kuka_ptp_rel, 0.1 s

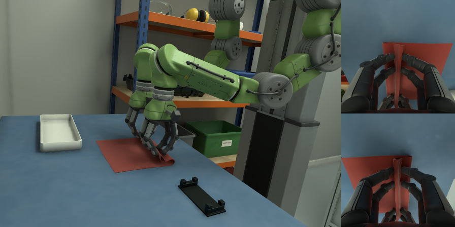R joints -15 -15 47 74 131 134 -34, 448 -96 35, 0 0 -100, -100 0 0, 12, tips 18 -14 146, 18 14 146, -18 13 146, -18 -14 146. L joints -23 -10 45 70 131 133 -27, 452 44 36, 0 0 -100, 100 0 0, 13, tips 18 14 147, 18 -14 146, -18 -14 146, -18 13 146. Torso joints 819. Base. Camera 757 636 308, -48 -85 -24, -88 47 11

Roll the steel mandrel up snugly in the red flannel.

R: PTP_REL {A1 -0.01, A2 -0.27, A3 0.88, A4 -0.04, A5 -0.70, A6 1.01, A7 -0.69}
R: GRIP(21.7)
L: PTP_REL {A1 -0.05, A2 -0.25, A3 0.76, A4 0.03, A5 -0.67, A6 0.98, A7 -0.62}
L: GRIP(21.0)
